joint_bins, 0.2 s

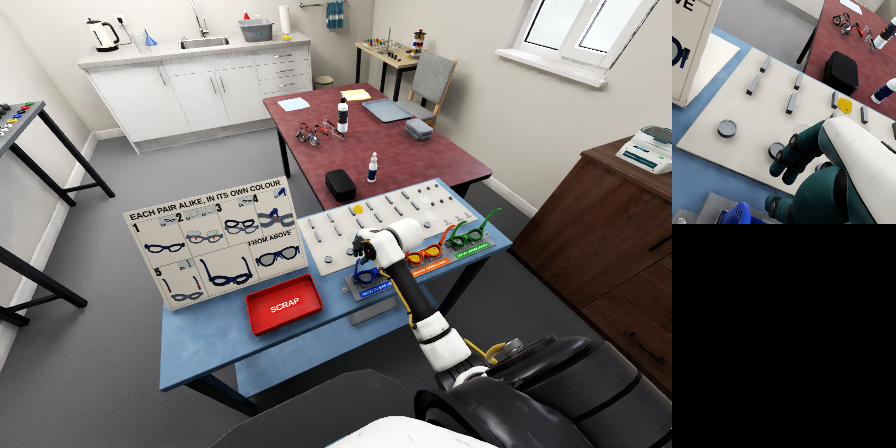R joints 2 18 108 22 -73 14, 458 -283 69, -2 20 -98, 100 -8 -3, 16, tips 15 32 125, 24 62 125, 6 63 126, -10 40 66, -21 39 60. Torso joints 462. Base. Head -23 47. Camera 65 -36 714, 63 -26 -73, -39 -92 0

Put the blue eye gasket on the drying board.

112 136 137 137 140 123 42 128 128 128 128 128 128 128 128 128 128 128 128 128 128 128 128 128 128 128 128 128
